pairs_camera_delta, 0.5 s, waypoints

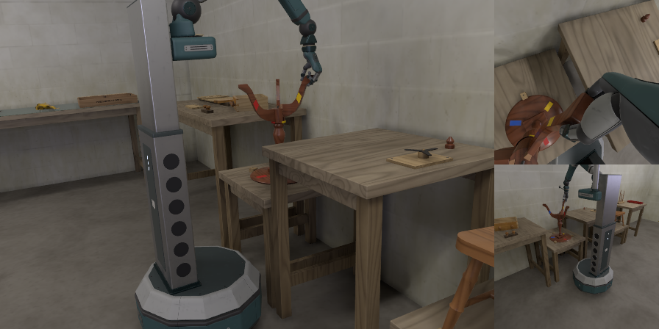R 275 -384 1822, -36 70 62, 66 66 -36, 16, tips 16 22 124, 16 63 125, 6 44 72. Base. Camera 1154, -6 -96 -26

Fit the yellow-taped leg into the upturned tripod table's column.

position x=+1 y=+11 z=+3 grip=-15 thumb thumb_x=+0 thumb_y=+3 thumb_z=-1 index index_x=+0 index_y=-3 index_z=-1 middle middle_x=+0 middle_y=+0 middle_z=-5
